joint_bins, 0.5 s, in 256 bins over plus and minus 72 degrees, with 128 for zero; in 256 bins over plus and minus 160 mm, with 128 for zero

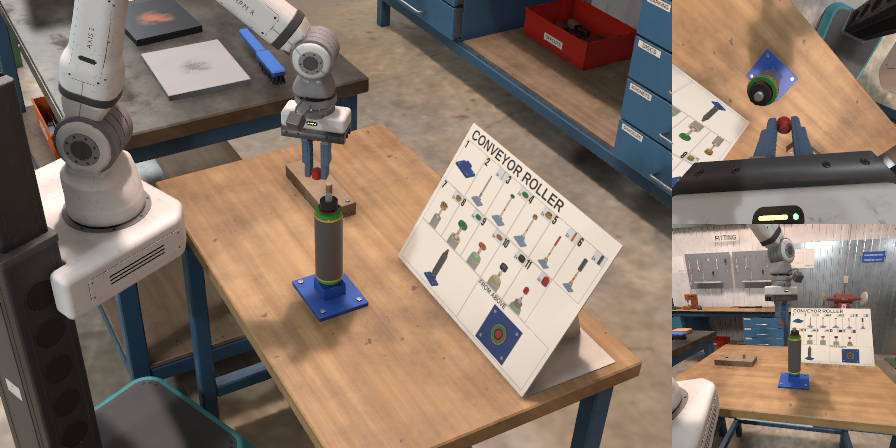R joints 59 8 121 0 51 96, 271 -344 1049, 0 0 -100, -43 90 0, 18. Torso joints 515. Camera -757 -1294 1943, 61 54 -59, 66 -75 0

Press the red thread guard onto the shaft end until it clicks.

137 133 121 128 130 118 1 128
